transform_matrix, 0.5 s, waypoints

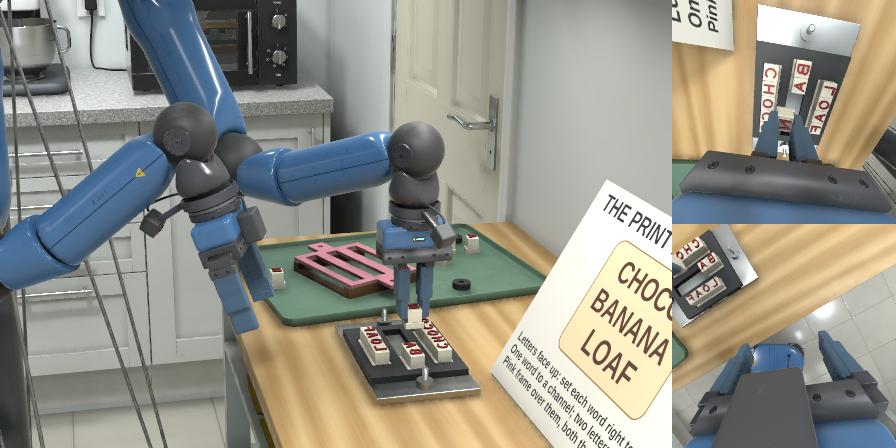R 404 -159 149, 34 6 -94, 17 -99 0, 94. L 551 67 77, 0 1 -100, -88 -47 0, 19. Base. Camera 866 -1338 661, -28 91 -31, 96 29 0
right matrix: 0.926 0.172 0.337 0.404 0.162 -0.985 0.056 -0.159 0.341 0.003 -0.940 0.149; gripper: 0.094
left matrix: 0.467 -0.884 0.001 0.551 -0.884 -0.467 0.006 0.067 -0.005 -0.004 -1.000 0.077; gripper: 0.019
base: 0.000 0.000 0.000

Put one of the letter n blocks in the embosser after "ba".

right matrix: 0.926 0.172 0.337 0.404 0.163 -0.985 0.056 -0.158 0.341 0.003 -0.940 0.149
left matrix: 0.498 -0.867 0.000 0.547 -0.867 -0.498 0.002 0.045 -0.002 -0.001 -1.000 0.070; gripper: 0.000
